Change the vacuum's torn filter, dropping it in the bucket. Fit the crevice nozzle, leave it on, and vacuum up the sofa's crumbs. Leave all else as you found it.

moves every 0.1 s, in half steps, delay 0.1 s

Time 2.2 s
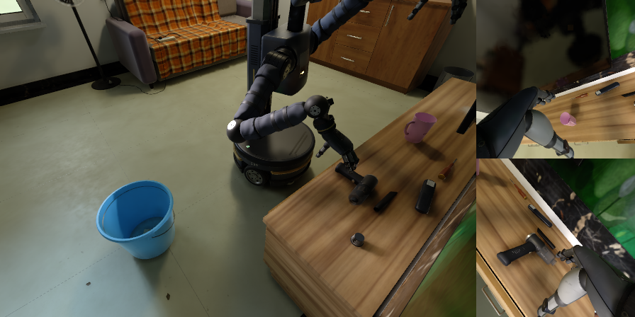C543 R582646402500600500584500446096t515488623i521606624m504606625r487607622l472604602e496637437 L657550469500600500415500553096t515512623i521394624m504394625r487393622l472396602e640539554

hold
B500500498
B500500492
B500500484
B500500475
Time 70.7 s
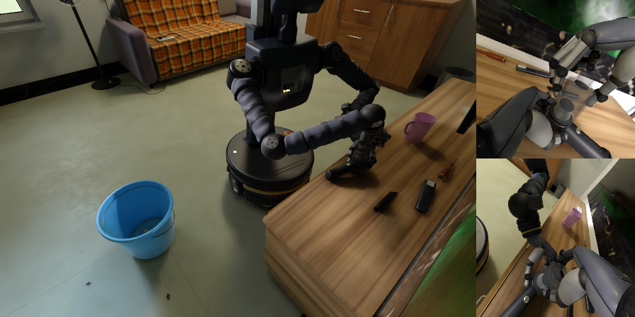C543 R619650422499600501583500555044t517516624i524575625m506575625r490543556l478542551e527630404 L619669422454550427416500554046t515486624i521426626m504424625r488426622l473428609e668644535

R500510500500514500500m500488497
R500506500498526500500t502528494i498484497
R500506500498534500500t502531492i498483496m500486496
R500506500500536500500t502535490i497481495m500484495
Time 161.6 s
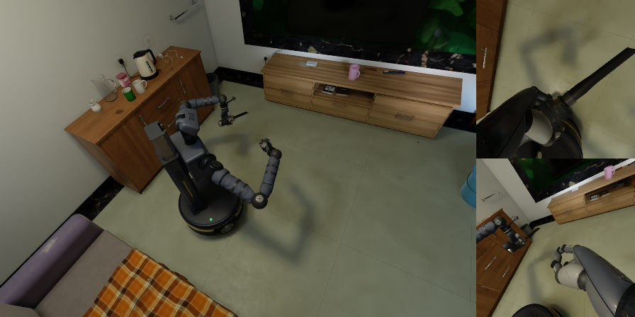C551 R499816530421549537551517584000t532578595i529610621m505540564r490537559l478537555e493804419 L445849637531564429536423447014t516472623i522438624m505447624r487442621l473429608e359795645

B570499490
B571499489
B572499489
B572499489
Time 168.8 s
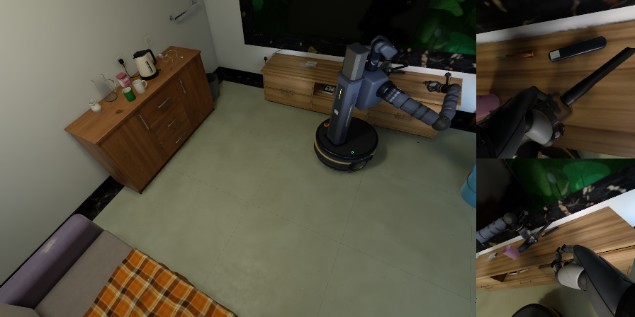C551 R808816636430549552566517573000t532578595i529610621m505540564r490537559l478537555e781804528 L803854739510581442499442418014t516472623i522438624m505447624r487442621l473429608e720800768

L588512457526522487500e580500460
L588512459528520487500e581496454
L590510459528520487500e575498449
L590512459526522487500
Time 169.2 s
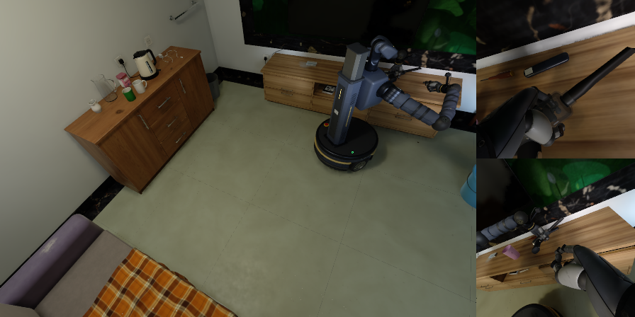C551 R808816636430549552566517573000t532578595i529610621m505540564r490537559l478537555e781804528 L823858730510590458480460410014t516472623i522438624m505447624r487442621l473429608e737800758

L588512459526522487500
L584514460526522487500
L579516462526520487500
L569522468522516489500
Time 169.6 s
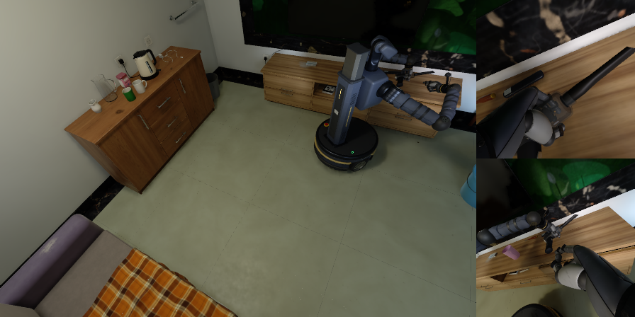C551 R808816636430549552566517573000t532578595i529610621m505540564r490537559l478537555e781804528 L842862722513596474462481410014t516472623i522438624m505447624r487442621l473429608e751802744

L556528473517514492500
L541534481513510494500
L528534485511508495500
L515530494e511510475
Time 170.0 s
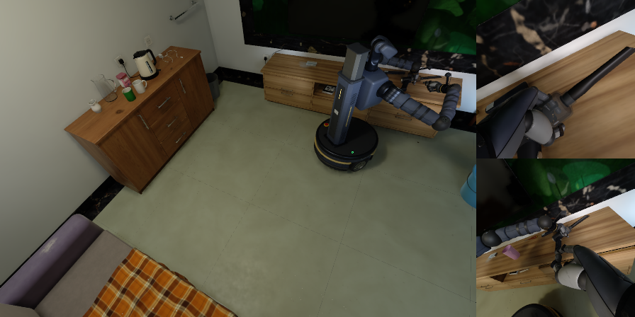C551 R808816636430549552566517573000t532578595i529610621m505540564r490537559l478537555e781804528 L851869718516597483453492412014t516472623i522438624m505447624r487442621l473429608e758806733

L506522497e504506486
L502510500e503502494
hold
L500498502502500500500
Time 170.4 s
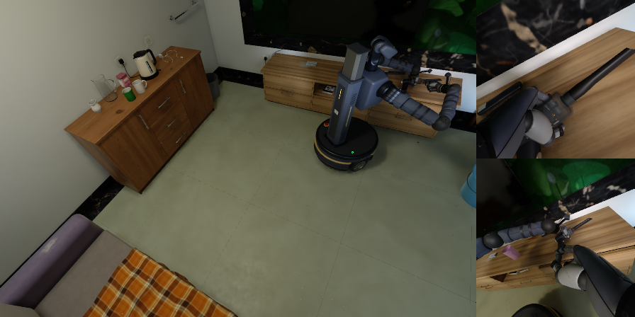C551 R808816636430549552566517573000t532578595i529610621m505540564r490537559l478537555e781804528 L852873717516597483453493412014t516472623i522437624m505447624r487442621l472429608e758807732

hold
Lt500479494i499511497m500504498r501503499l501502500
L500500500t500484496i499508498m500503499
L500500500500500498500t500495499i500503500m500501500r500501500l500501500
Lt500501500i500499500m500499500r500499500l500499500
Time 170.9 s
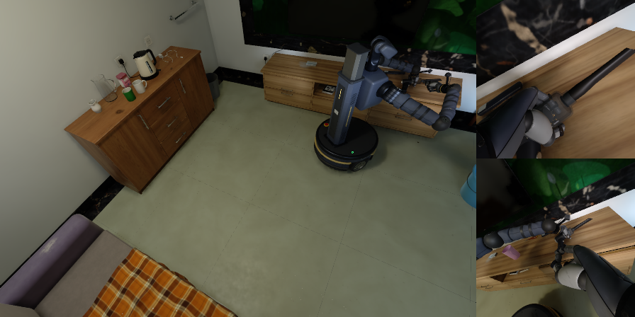C551 R808816636430549552566517573000t532578595i529610621m505540564r490537559l478537555e781804528 L852873717517597483452493412017t516473623i521436625m505447625r488442621l473429609e758807732

Lt500502500i500498500m500498500r500498500l500497500
Lt500502500i500497500m500496500r500496500l500496500
Lt500503500i500496500m500495500r500496500l500495500
Lt499513501i500487500m500481500r500482500l500490500
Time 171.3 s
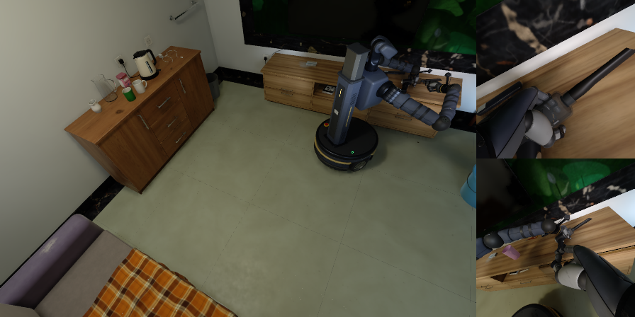C551 R808816636430549552566517573000t532578595i529610621m505540564r490537559l478537555e781804528 L853873717517597484452493412025t516477623i521432625m505442625r487437621l472424609e758807732

Lt499525501i500476500m500475501r500477500l500482500
Lt499525500i500474499m500471500r500478500
Lt500511500i500488500m500478499r500486500l500494500
Lt500499500i499500500m500488499r500492500l501501500
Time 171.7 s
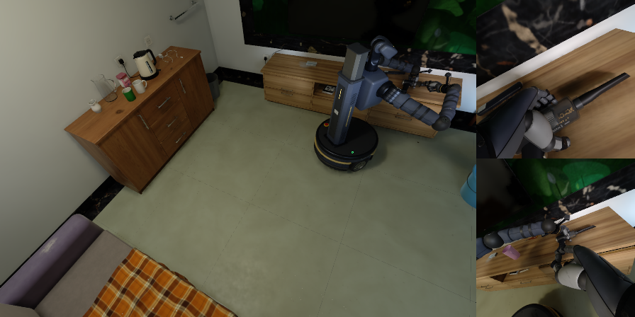C551 R808816636430549552566517573000t532578595i529610621m505540564r490537559l478537555e781804528 L853873717517597484452494412076t515500624i521408625m504410625r487413621l472409609e758807732

Lm500498500r500497500
Lt500496500
Li500501500m500503500l500499500
L500496500t500501500i500498500m500499500r500497500l500498500
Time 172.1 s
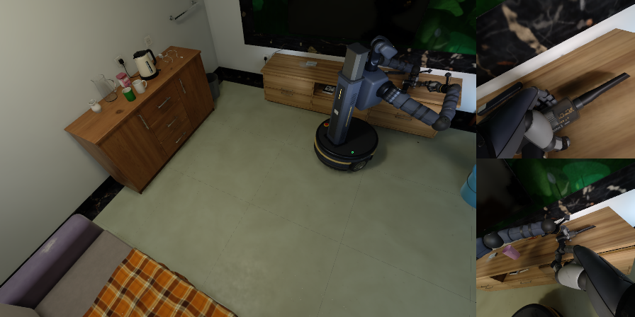C551 R808816636430549552566517573000t532578595i529610621m505540564r490537559l478537555e781804528 L852873717517597484452494412069t515495624i521411625m504411625r487411621l473409609e758807732

L500476500l500498499
L500454498t500504500i500497500m500497500r500496500l500498499
L499444496t500504500i500497500m500497500r500497500l499496499
L495444493i500497500l499495498
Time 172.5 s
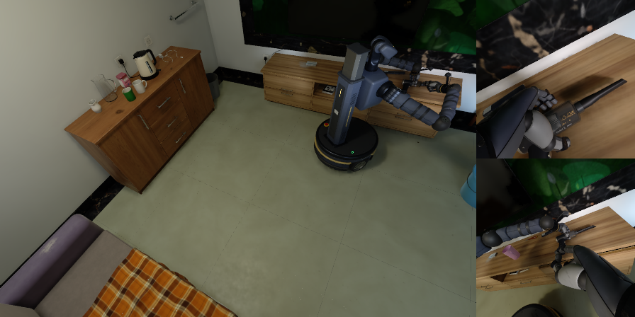C551 R808816636430549552566517573000t532578595i529610621m505540564r490537559l478537555e781804528 L852865717517597484452494412075t515498624i521409625m504408625r487407622l473409609e758803734

L486442480t500504500i500496500m500496500r500497500l499494498
L479442463r500497500e501466510
L469440446t500504500i500496500m500495500r500495500l500496498
L460440434t500503500
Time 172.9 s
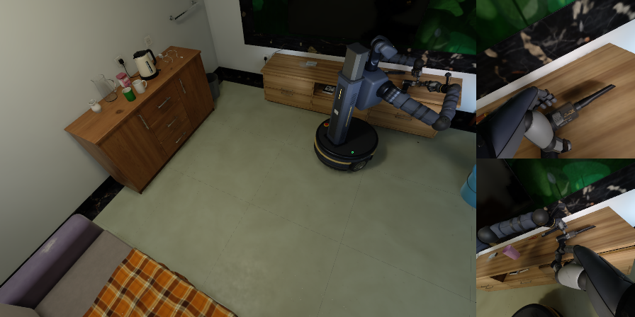C551 R808816636430549552566517573000t532578595i529610621m505540564r490537559l478537555e781804528 L848851709517597484452494412083t515502624i521404625m504404625r487403622l472403606e758796736

L457440428t500505500i500495500m500496500r500496500l500496498
L460444432t500503500i500497500
L475466457r500498500
L492490485
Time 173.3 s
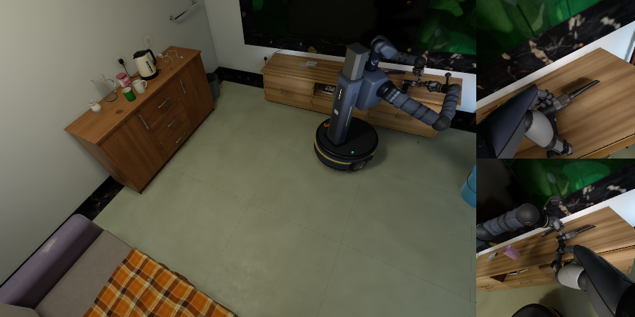C551 R808816635430549552566517573000t532578595i529610621m505540564r490537559l478537555e781804528 L840840696517597484453494412092t515507624i521400625m504400625r487400622l472399604e759792735

hold
L500500500
hold
hold
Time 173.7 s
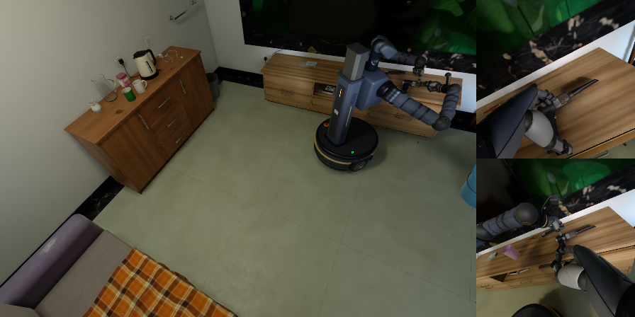C551 R808816636430549552566517573000t532578595i529610621m505540564r490537559l478537555e781804528 L840840696517597484453494412092t515507624i521400625m504400625r487399622l472399604e759792735

hold
hold
hold
hold
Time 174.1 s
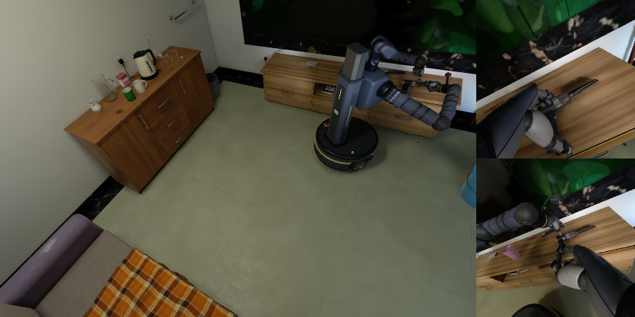C551 R808816636430549552566517573000t532578595i529610621m505540564r490537559l478537555e781804528 L840840696517597484452494412092t515507624i521400625m504400625r487399622l472399604e759792735

hold
hold
hold
hold
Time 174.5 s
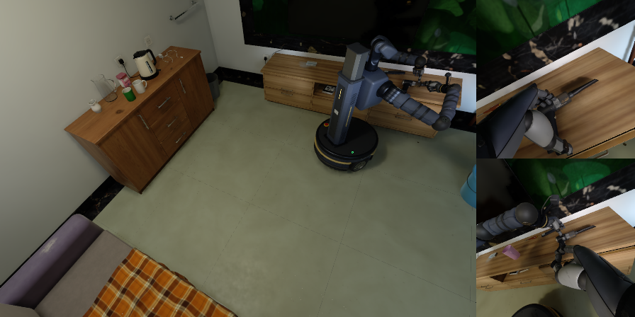C551 R808816636430549552566517573000t532578595i529610621m505540564r490537559l478537555e781804528 L840840696517597484452494412092t515507624i521400625m504400625r487399622l472399604e759792735

done
